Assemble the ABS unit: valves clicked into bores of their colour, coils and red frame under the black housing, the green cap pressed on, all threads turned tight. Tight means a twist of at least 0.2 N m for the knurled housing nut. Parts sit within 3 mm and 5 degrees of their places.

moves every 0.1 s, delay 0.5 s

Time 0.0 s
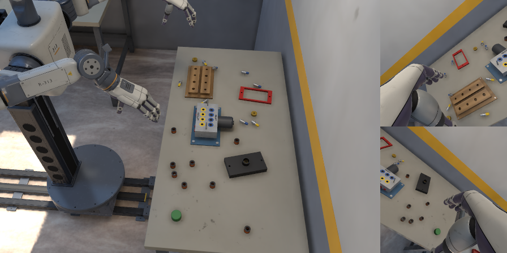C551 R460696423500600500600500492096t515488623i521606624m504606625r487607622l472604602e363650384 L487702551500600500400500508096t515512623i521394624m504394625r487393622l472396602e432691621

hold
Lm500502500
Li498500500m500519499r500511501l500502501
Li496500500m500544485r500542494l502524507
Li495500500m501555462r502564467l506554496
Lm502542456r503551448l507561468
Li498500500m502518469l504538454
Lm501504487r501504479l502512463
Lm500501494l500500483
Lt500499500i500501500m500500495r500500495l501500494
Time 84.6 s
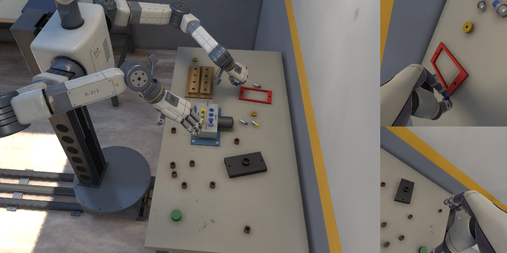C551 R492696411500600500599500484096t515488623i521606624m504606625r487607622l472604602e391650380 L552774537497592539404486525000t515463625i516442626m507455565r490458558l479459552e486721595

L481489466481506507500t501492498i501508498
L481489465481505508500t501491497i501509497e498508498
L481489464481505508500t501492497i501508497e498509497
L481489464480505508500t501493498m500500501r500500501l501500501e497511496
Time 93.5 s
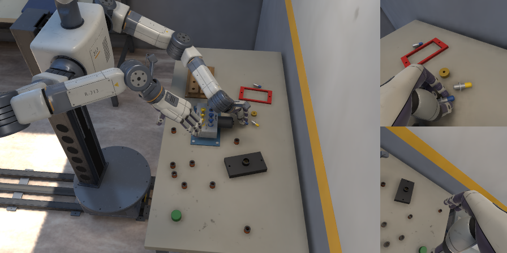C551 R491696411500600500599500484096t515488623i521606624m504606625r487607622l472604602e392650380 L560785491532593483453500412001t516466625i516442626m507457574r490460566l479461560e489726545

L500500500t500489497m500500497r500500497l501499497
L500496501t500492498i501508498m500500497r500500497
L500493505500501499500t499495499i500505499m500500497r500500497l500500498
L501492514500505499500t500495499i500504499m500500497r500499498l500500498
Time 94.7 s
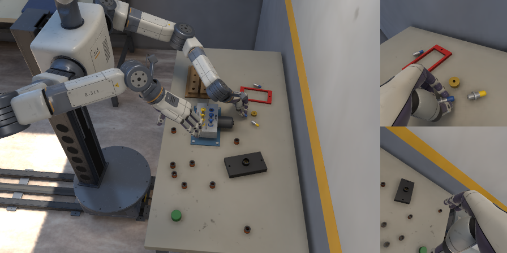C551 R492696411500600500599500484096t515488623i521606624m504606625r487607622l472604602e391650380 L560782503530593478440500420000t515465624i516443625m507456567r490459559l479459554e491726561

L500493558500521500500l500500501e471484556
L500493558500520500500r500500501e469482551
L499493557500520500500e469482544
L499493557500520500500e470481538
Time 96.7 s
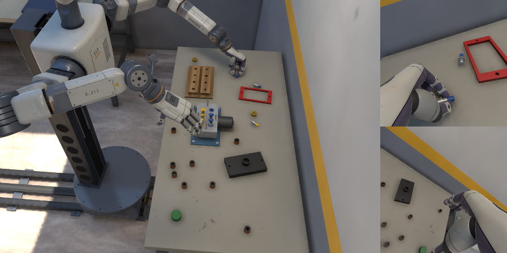C551 R492696411500600500599500484096t515488623i521606624m504606625r487607622l472604602e392650380 L558785567501593462400500497000t516465624i517443625m507455566r490458558l478459553e467712625

L500501497514501500500t500506500i499492500m500500502r500500502l501501504
L500501497519501500500t500503500m499499504
L500500497520501500500m499501506r500503504l500500503
L501500497520501499500i499499500r500502504l500500502e514495487
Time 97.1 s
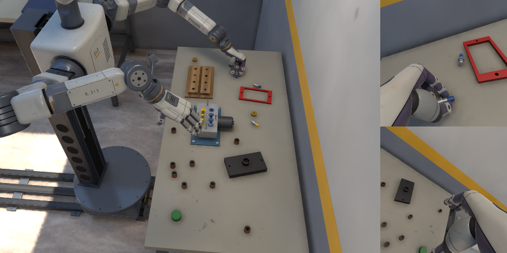C551 R492696411500600500599500484096t515488623i521606624m504606625r487607622l472604602e392650380 L558785567501593462400500497002t515466624i516442626m507455566r490459558l478459553e467712625

L501500497520501499500m500501504
L500501496520501500500r500500502l500500501
L500501496520501500500m500500502r500500502l500500501
L500502497520501500500
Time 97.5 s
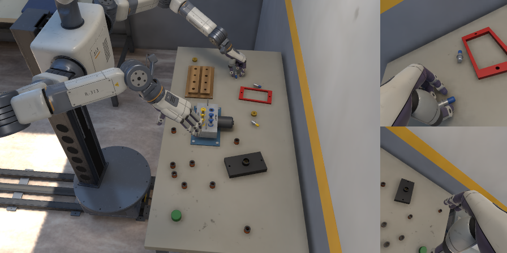C551 R492696411500600500599500484096t515488623i521606624m504606625r487607622l472604602e392650380 L558786567500598481400500499012t516472624i516435626m506455569r490459560l479460556e469711623

L500502497520501500500t499501501r500499502l501501502
L500502497520501500500r500499501l501501501
L500503497520501500500
L500503498519501499500e516499475
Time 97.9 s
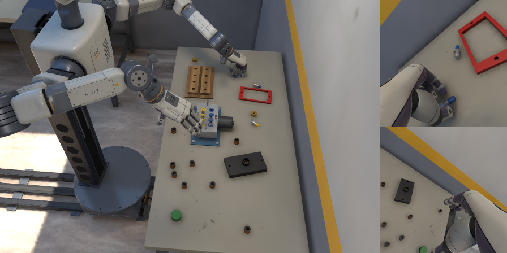C551 R492696411500600500599500484096t515488623i521606624m504606625r487607622l472604602e392650380 L558785567501600509400501500012t516472624i515434626m506457573r490461564l478460558e475710617

L500504498520501499500
L500504498520501500500
L500504497520501500500
L500504497520501500500t501500500
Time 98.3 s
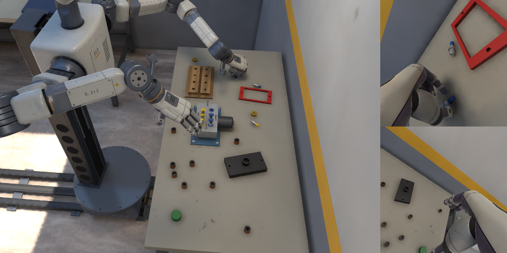C551 R492696411500600500599500484096t515488623i521606624m504606625r487607622l472604602e391650380 L558785566502594535400501502012t515472625i515434626m506457574r490460566l479461560e481710610

L500503497519501500500
L500504498519501500500
L500504498518501499500t501500499
L500504498513500499500
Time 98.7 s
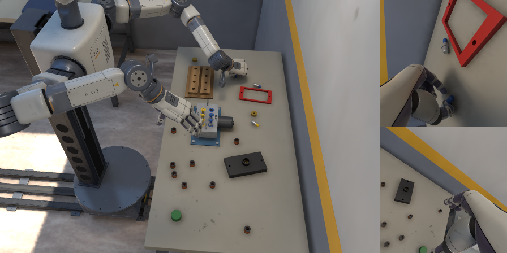C551 R492696411500600500599500484096t515488623i521606624m504606625r487607622l472604602e392650380 L558786566503581559400501504012t514472625i515434626m506457574r490460566l479461559e486710600

hold
Lt501500500
hold
hold
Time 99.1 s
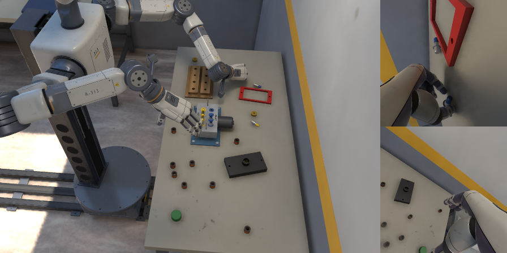C551 R492696411500600500599500484096t515488623i521606624m504606625r487607622l472604602e392650380 L558786566504562578400500505012t514472625i515434626m506457574r490460566l479461559e490712590

Lt501496501i501506500
L500501500501500500500
Lt501495500i501507500
L500501501499501501500t501494500i501507500
Lt501494500i501507500
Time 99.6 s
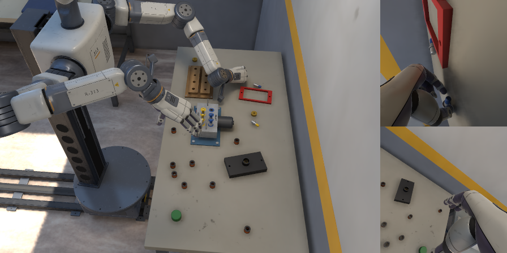C551 R492696411500600500599500484096t515488623i521606624m504606625r487607622l472604602e392650380 L558787566504556583400500505012t514472624i515434626m506457574r490460566l479461559e491714584

Lt500495500i501508499
Lt500494500i501509499
Lt500496499i501507498
Lt501492497i502511496m500500498r500499498l500500498
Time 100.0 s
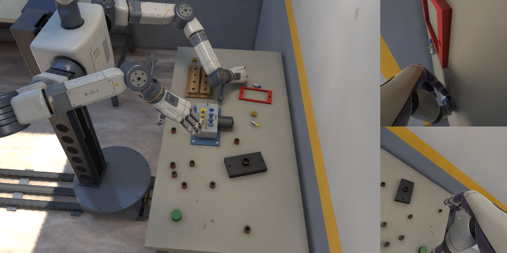C551 R492696411500600500599500484096t515488623i521606624m504606625r487607622l472604602e391650380 L558786566504555583400501505007t515469625i515438626m506457574r490460566l479461559e491715584

L500501500t502487495i503515494m500500497r500500497
L500497500m500500497l501500497
L499492500499500501500m500500497r500500497
L500484500496501502500t501489497i502513496m500500497r500500497l501499497e499484512
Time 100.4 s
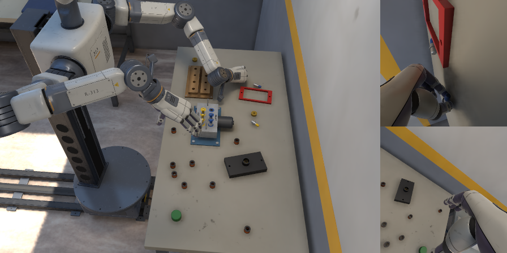C551 R491696411500600500599500484096t515488623i521606624m504606625r487607622l472604602e391650380 L559786566505556583400500506001t515465625i516442627m506457574r490460566l479461559e491714585

L499477499491503504500t501493498i501509497m500500497
L495476491487505507500i500508498m500500497r500500497l500500498
L490480482485507509500t501493498m500500497r499499498l499499498
L487485473484507509500
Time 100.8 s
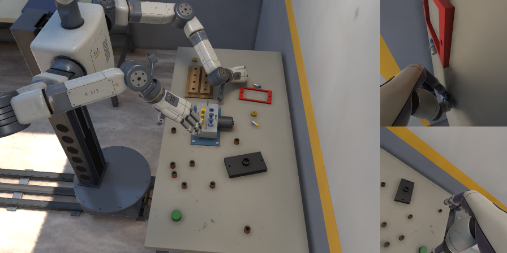C551 R492696411500600500599500484096t515488623i521606624m504606625r487607622l472604602e392650380 L558786566505556583400500506000t515464625i516443626m506456571r490460564l479461557e491714585

L486488470483507509500t501492498i501509497
L486489469483507509500t501493498i501508497r500499499e496491511
L486489469483507510500t501491497i501509497e496491510
L485489469484507510500t501492498i501507498e497495507
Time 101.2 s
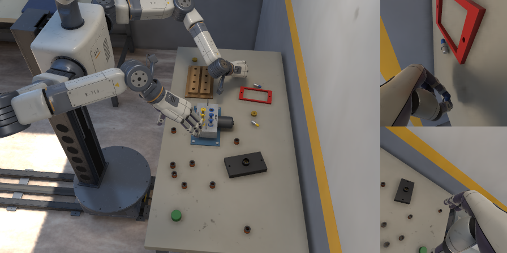C551 R492696411500600500599500484096t515488623i521606624m504606625r487607622l472604602e392650380 L558779565504564576401495510000t515465625i516443626m506456568r491460561l479460554e490707592

L486489470484507509500t501491497i501508497e497496507
L486490469483507509500t501493498i501508498
L486490470483506509500t501492498
L486490470483506510500t501491498i501510497
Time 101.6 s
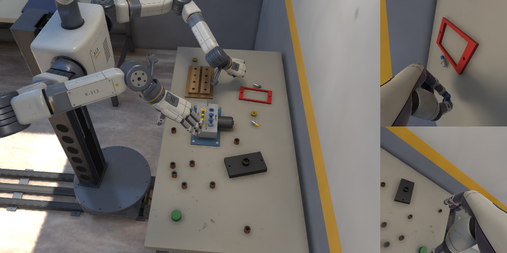C551 R492696411500600500599500484096t515488623i521606624m504606625r487607622l472604602e391650380 L552774552502580559403487522000t515465625i516444626m506456566r490459559l478459553e488704598

L486490470483507510500t501490497i502511496m500499499r500499499
L486490470483507509500t501491498i502510497
L486491470484507509500t502490497i502510497l500500499
L486491470484507509500t501491497i501509497m500500499r500500499
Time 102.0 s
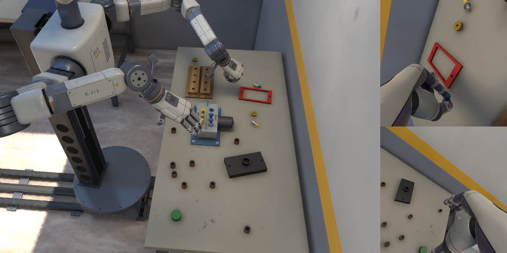C551 R492697411500600500599500484096t515488623i521606624m504606625r487607622l472604602e392650380 L546770539496592540408481535000t515464625i516443626m506456566r490458558l478459553e487702600

L487491469483507509500t501493498i501508498m501500500l501500500e500505499
L486492470483507509500m500500501r500500501l501500501
L487491470483507509500t501492498i501508497
L486491470483507510500t501493498i501508497
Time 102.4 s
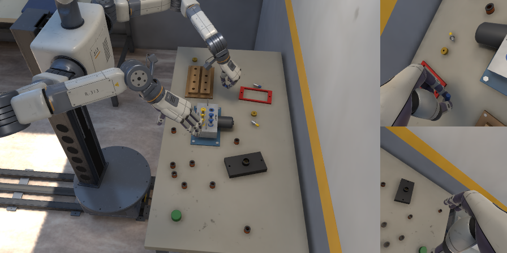C551 R492696411500600500599500484096t515488623i521606624m504606625r487607622l472604602e392650380 L540767526487597519415479548000t515465625i516444626m506456565r490458558l478459553e486703602

L487492469483507510500m500500501
L486492469483507510500r500501501l500500501
L487493470484507509500
L488499473484507509500
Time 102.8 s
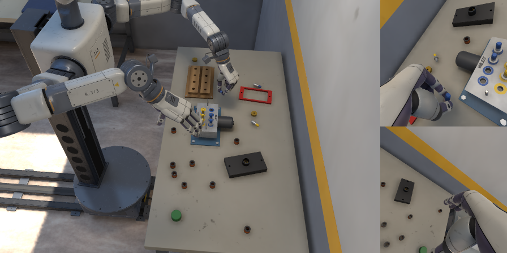C551 R492696411500600500599500484096t515488623i521606624m504606625r487607622l472604602e392650380 L534763513476597498423482561000t515465625i516443627m507455565r490458557l479459552e486705601

L491507479484507509500
L495518488484506509500
L499524496486505508500
L500519500491503505500t501492498
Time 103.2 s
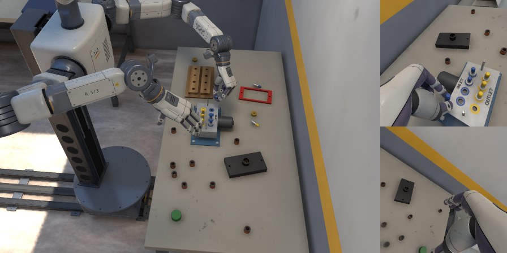C551 R492696411500600500599500484096t515488623i521606624m504606625r487607622l472604602e391650380 L528759500462590480431487571000t515465625i516443626m506455566r490458559l479459553e487711598

L500508500e498507498
Le500498501
L500500500
hold
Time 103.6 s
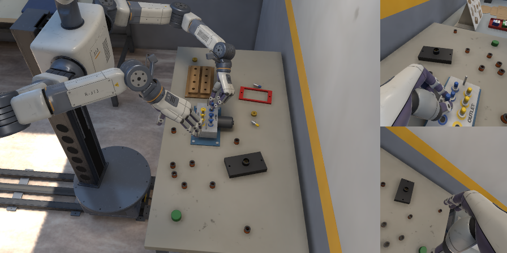C551 R492696411500600500599500484096t515488623i521606624m504606625r487607622l472604602e391650380 L524761491449579466440496580000t515465625i516443626m506455566r490459559l478459554e486722593

L500502501500500499500
L499505501499500498500
L498508500499500498500
L498507500
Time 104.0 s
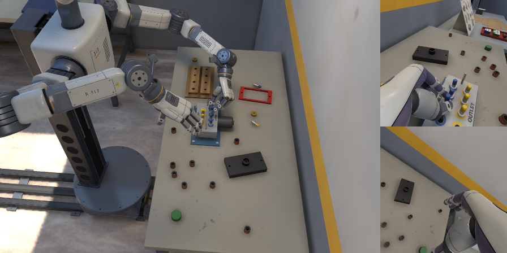C551 R492696411500600500599500484096t515488623i521606624m504606625r487607622l472604602e392650380 L524765491445574461442500581000t515465625i516443626m506455566r490459559l478459554e485727592

L500507500
L501508501
L501510500
L498512499t500491497i501508497
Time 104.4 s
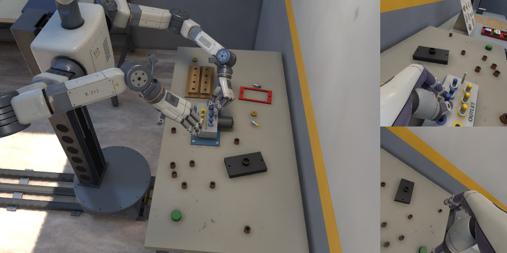C551 R492696411500600500599500484096t515488623i521606624m504606625r487607622l472604602e391650380 L524766491446574461442501581000t515465625i516443626m506455566r490459559l478459554e484727592

L498511500t499490497i501510497m500500499r500499499l500500499
L501509502t499489497i502511497m500500498r500499498l500500498
L502508503t498489496i502512496
L500508502t498488496i502514495m500500498r500499498l500499498
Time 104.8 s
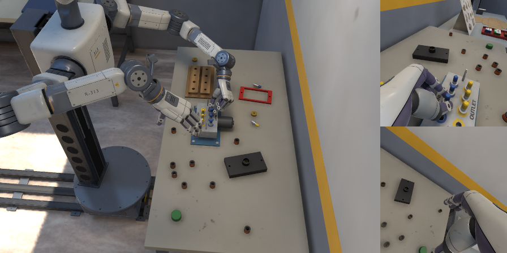C551 R492696411500600500599500484096t515488623i521606624m504606625r487607622l472604602e391650380 L524769491447574460442502581000t516465625i516443626m506455566r490459559l478459554e484729592

L498505501t497487496m500500498
L499502501
L499501501r499500499
hold
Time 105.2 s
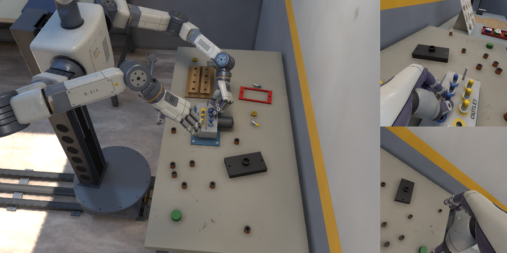C551 R491696411500600500599500484096t515488623i521606624m504606625r487607622l472604602e391650380 L524770490447574459442503581000t518464625i516443626m506455566r490458559l478459553e483730592

hold
L499501501t499491497i502511497
L500500501t500497499i501504499
L500494501t500501500i500499500
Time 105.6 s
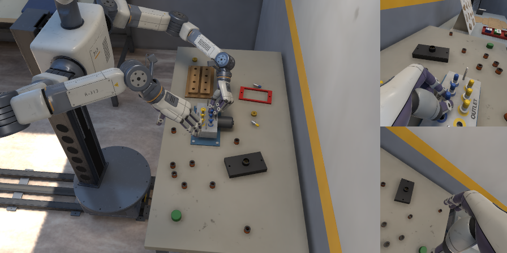C551 R491696411500600500599500484096t515488623i521606624m504606625r487607622l472604602e392650380 L524770491447574460442502581000t517464625i516443626m507455563r490457557l478458551e483730592

L500487500t500503500i499497499
L500480500501498500500t500505500i499495499
L500478500502495500500t500506500i499494499m500501505r501501504l501502503e503483509
L500479500504489500500t499503500i499496500m500501504l500501503
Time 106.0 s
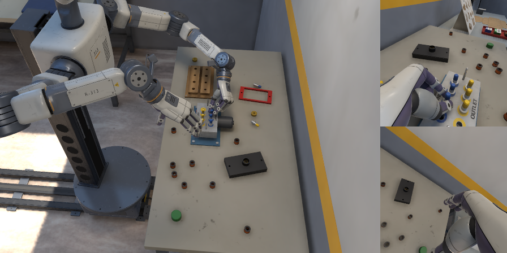C551 R492696411500600500599500484096t515488623i521606624m504606625r487607622l472604602e391650380 L524770491447574460442502581000t516464625i516443626m507455563r489457556l478458551e483730592

L502481501506484500500t499500500i500499500m500501508r500502507l501502505
L506488501507481500500i500501500
L512495501507480500500m500499504r499499503l500500502
L517501500507480500500m500500502r500500502l500500502
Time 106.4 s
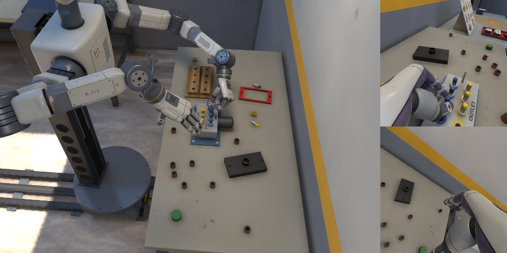C551 R492696411500600500599500484096t515488623i521606624m504606625r487607622l472604602e391650380 L524766491447575460441501581004t516467625i515440626m507455563r489457556l478458551e484728593

L520504499507480500500m500500502r500500502
L520506499507481500500i500501500
L520506500507481500500m499500502l500500501
L520505500507480499500r500501501l501500501
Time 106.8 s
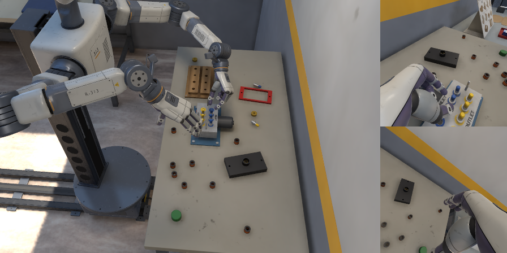C551 R492696411500600500599500484096t515488623i521606624m504606625r487607622l472604602e392650380 L525759491455578456427496568008t515469625i515436626m507457571r490459563l479460556e485719598

L520505499507480499500e507491487
L520505499507480500500l501500501
L521506499507480500500
L521506499507480500500
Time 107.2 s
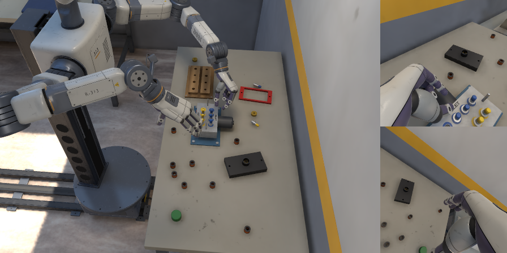C551 R492696411500600500599500484096t515488623i521606624m504606625r487607622l472604602e392650380 L533760491467582453411490545007t515469625i515437626m507457573r490459565l478460558e487713597

L520505499507481500500
L520505499507481500500
L520506499507480500500
L520506499507480500500
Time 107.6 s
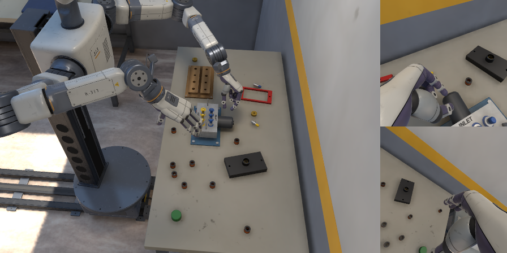C551 R492696411500600500599500484096t515488623i521606624m504606625r487607622l472604602e392650380 L541762491480587454403488519007t515469625i515438626m506457574r490460566l479461559e490710592

L520506499507480500500
L521506498508481499500e505496464
L520506498508481499500e504497461
L519506498507480500500e502499459
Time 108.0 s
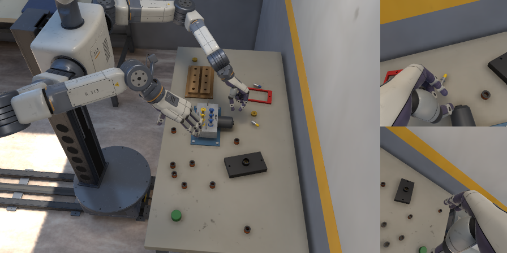C551 R492696411500600500599500484096t515488623i521606624m504606625r487607622l472604602e392650380 L550765491492591459401487491007t515469625i515438626m506457574r490460566l479461559e492710583

L516509499507480500500e499500460
L512513498507481500500
L508516498507481500500
L503520498507480500500
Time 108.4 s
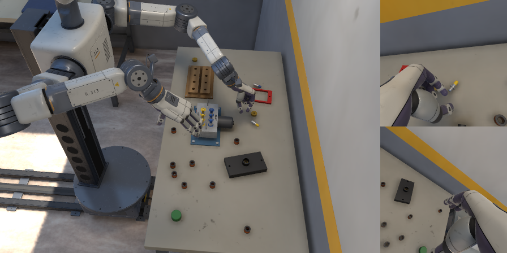C551 R492696411500600500599500484096t515488623i521606624m504606625r487607622l472604602e392650380 L559767491502594467408489463007t515469625i515438626m506457574r490460566l479461559e495710571

L501520498507481499500
L499514499505488499500
hold
hold
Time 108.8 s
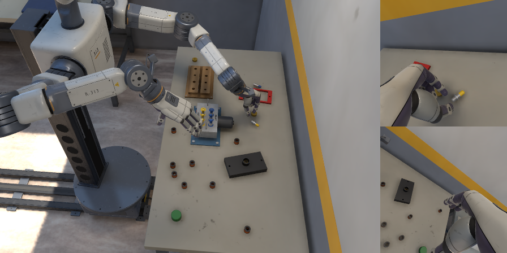C551 R492696411500600500599500484096t515488623i521606624m504606625r487607622l472604602e392650380 L566771491509597477421494439007t515469625i515438626m506457574r490460566l479461559e495709555

hold
hold
L503505501496501495500t500503500i500496500
L504510503492501490500
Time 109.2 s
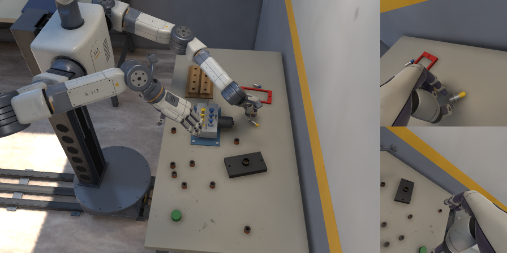C551 R492696411500600500599500484096t515488623i521606624m504606625r487607622l472604602e392650380 L567778490514598488437499422007t515469625i515438626m506457574r490460566l479461559e491714538

L504514505490501489500
L503513504491502490500
L502512502494501494500
L501511500
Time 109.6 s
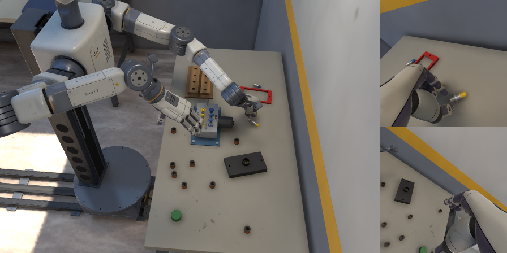C551 R492696411500600500599500484096t515488623i521606624m504606625r487607622l472604602e392650380 L567778491514598489438500422007t515469625i515438626m506457574r490460566l479461559e491714538

L501507500
hold
hold
hold
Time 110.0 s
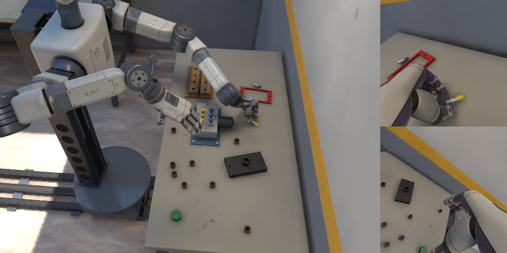C551 R492696411500600500599500484096t515488623i521606624m504606625r487607622l472604602e391650380 L569782492527594478436500423011t515472625i516434626m506457574r490460566l479461559e492717548

Lt500500499
Lt500492500i500506500
L500500499501500500500t500493500
Li500506500
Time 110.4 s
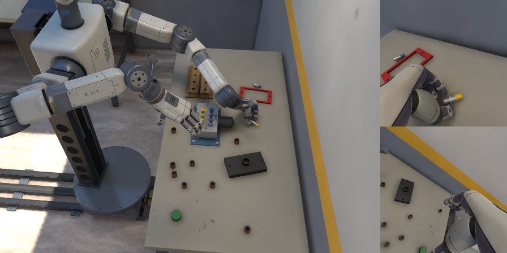C551 R492696411500600500599500484096t515488623i521606624m504606625r487607622l472604602e391650380 L569785492528593476436500423012t515472625i516434626m506457574r490460566l479461559e492719549

Lt499494500i500507500
Lt500494500i501506500
Lt499496499i501507499
L500501501499500500500t500495498i501506498
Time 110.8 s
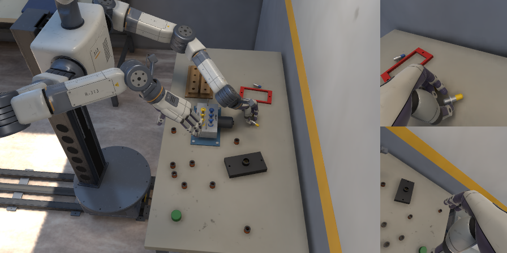C551 R492696411500600500599500484096t515488623i521606624m504606625r487607622l472604602e391650380 L569785492528593476436500423007t516469625i516437626m506457574r490460566l479461559e492719549

Lt501491496i502510496m501500497r500499498l500500498
Lt501486495i502512495r500500497
Lm500500497r500500497l501500497
L500498499t501487496m500500497r500500497
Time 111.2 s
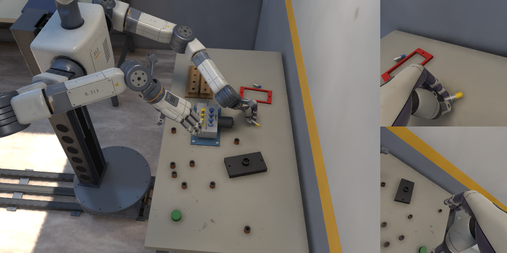C551 R492696411500600500599500484096t515488623i521606624m504606625r487607622l472604602e391650380 L569785492528593477436500423000t515464626i516442627m506457574r490460566l479461559e492719548

L500494499t501488496m500500497r500500497l501500498
L500486500500503499500m500500497r500500497l500500498
L500478503500506499500e506485518
L499479515500511500500m500500497r500500497l500500498e508483534
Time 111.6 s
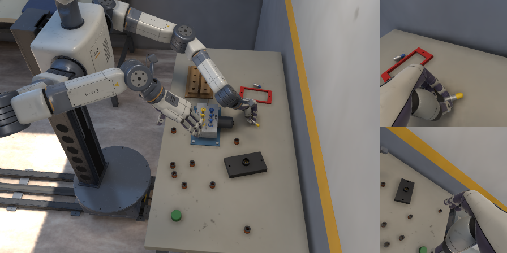C551 R492696411500600500599500484096t515488623i521606624m504606625r487607622l472604602e391650380 L569785492528593476436499423000t515464624i516444626m507457572r490460564l479460558e492719549

L497487535500516501500e506486557
L495496552500519501500m500500497r500499497l500499498e500491574
L494499560500520500500e493492579
L493501561500520500500t502488496m500500497l500499498e486492575
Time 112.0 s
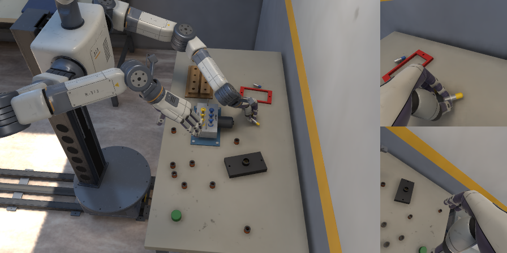C551 R492696411500600500599500484096t515488623i521606624m504606625r487607622l472604602e391650380 L569782492529593475434500425000t515464624i516444626m506456569r490460561l479460555e492718550

L493502561500520500500e480491571
L493502560499520500500m500499498r500499499l500499499e476490565
L493502561499520500500e473490560
L494502561500521500500e472489552
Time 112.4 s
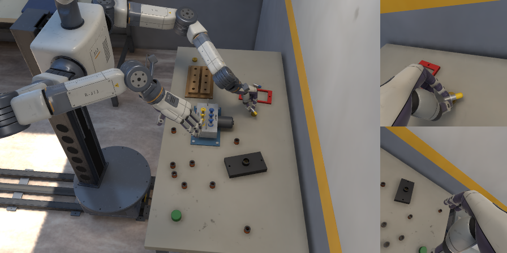C551 R492696411500600500599500484096t515488623i521606624m504606625r487607622l472604602e391650380 L567777506522593470420500440000t515464624i516444626m506456566r490460558l479460553e494713570

L494501560500521501500r499498499e471487545
L494501557500519501500e476486535
L494501553500517500500
L495502547500516500500
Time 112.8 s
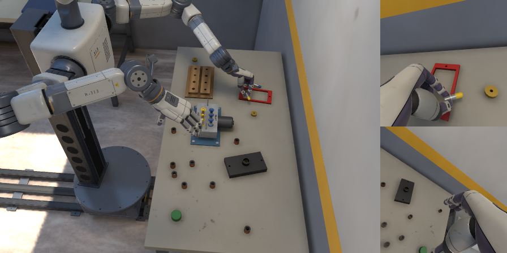C551 R492696411500600500599500484096t515488623i521606624m504606625r487607622l472604602e391650380 L564778530513593465406500465000t516464624i516444626m506456563r490459557l478459551e487709598

L496502543500516500500
L497506539500515500500
L498509528500512500500
L498513513500508500500
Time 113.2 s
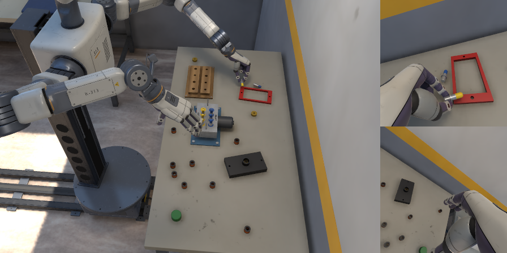C551 R492697411500600500599500484096t515488623i521606624m504606625r487607622l472604602e391650380 L561779553503593463400499491000t516464624i516444626m506455563r490457556l478458551e476704616

L499513501500505500500
L500511498
L500506499
hold
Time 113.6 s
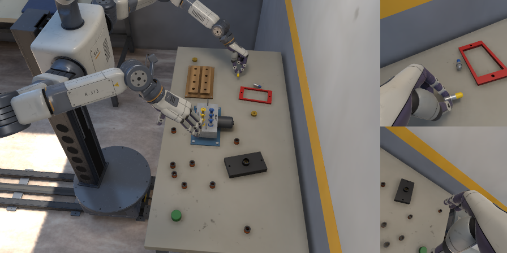C551 R492696411500600500599500484096t515488623i521606624m504606625r487607622l472604602e391650380 L559780570496593463401500511000t516464624i516444626m506455563r490457556l478458551e469704624

hold
L500500500
hold
Lt501492498i501508498
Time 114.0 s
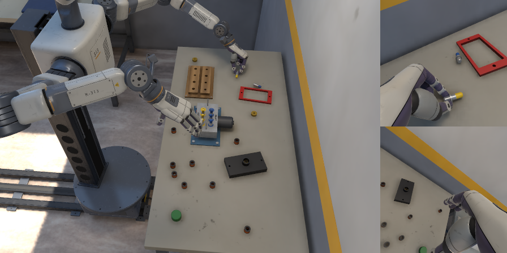C551 R492696411500600500599500484096t515488623i521606624m504606625r487607622l472604602e391650380 L559785571493593463402500517000t516464624i516444626m506455563r490457556l478458551e469708624

Lt500498500i500502500
L500499500t500502500i500499500
Lt500504500i500497500
L500499499502500500500t500506499i499493499m500500501r500501501l500500501
L500501497509500499500t500508499i499491499m500501505r500502504l500501504e507485495
